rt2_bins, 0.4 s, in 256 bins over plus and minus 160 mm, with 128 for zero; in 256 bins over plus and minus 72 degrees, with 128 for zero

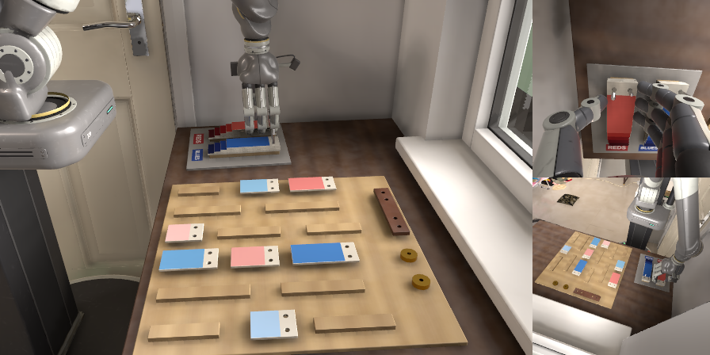R 477 271 49, 2 -3 -100, 14 -99 3, 46, tips 0 -36 176, 30 34 178, 0 34 178, -30 34 178. Camera 549 -877 548, -5 86 -50, 100 4 -2

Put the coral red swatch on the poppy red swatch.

0 128 128 128 128 128 128 171 128 122 129 128 131 128 128 132 128 128 132 129
